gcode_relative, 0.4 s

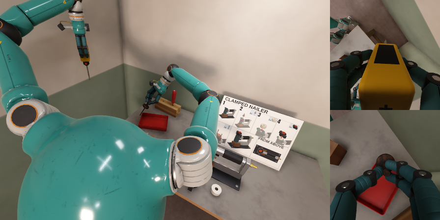R 532 33 205, -23 48 -85, 74 65 17, 1, tips 0 -10 145, 12 8 146, -12 7 146. L 466 360 464, -1 1 -100, 83 55 0, 36, tips 0 28 145, 12 -25 146, -12 -25 147. Base. Camera -223 -198 754, 78 13 -61, 23 -97 8

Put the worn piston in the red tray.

T1 G91 G1 X8.7 Y-9.2 Z-25.4 A1.6 B6.2 C-14.6 S0.0
T2 G91 G1 X0.0 Y0.0 Z0.0 A0.0 B0.0 C0.0 S20.8
